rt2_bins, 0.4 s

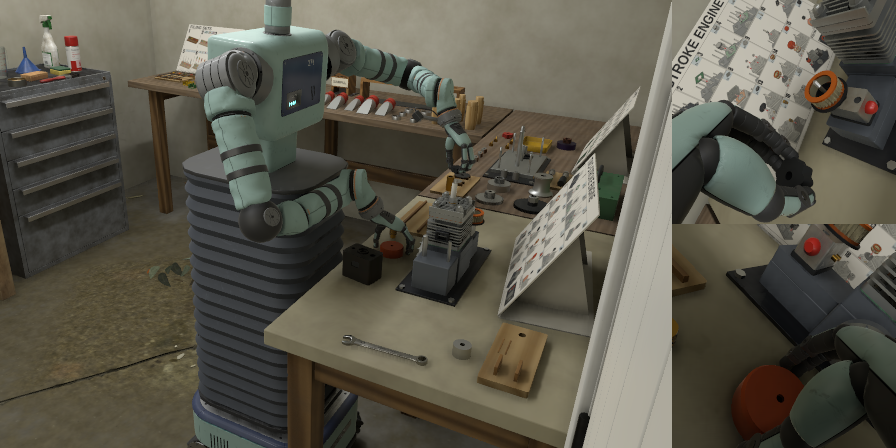R 334 28 19, -5 19 -98, 98 21 0, 69, tips 13 -1 105, 18 80 105, 3 81 105. L 423 220 191, 0 0 -100, -91 42 0, 23, tips 13 -22 105, 18 -57 105, 3 -58 105. Base. Camera 826 -1275 694, -41 82 -41, 89 46 3

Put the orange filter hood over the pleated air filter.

0 127 129 128 97 120 136 36 128 128 128 128 128 128 128 128 128 128 128 128 128 128 128 229 128 128 128 128 128 128 128 128 128 128 128 128
